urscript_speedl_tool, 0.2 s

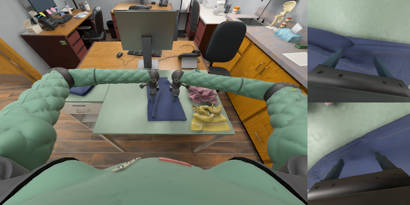R 162 670 535, 0 100 0, 0 0 -100, 94. L -7 668 537, 0 100 0, 0 0 100, 93. Base. Head 0 54. Camera 1509, 0 82 57, 100 0 0

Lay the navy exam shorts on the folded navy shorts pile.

speedl(in_tool([0.003, 0.000, 0.025, 0.00, 0.00, 0.00]), a=5) # right
rq_move(38) # right
speedl(in_tool([0.001, 0.000, 0.029, 0.00, 0.00, 0.00]), a=5) # left
rq_move(39) # left
set_base([0.000, 0.000, 0.00])
set_head([0.00, 0.00])
